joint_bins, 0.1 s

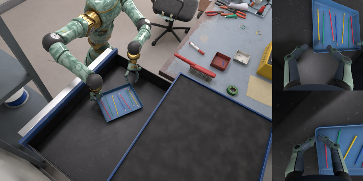R joints -7 113 1 90 -66 77 121, 355 -441 19, -7 1 -100, 51 86 -3, 0, tips 0 -5 95, 0 3 95. L joints 91 -18 -70 63 -120 69 -41, 446 -267 53, 31 -54 -78, -54 -78 32, 35, tips 0 23 96, 0 -23 96. Torso joints 216. Camera 725 -750 848, -24 48 -84, 84 54 7

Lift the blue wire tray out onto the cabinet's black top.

128 128 128 128 128 128 128 0 128 128 128 128 128 128 126 127 126 125 127 125 127 85 128 125 128 128 130 128 128
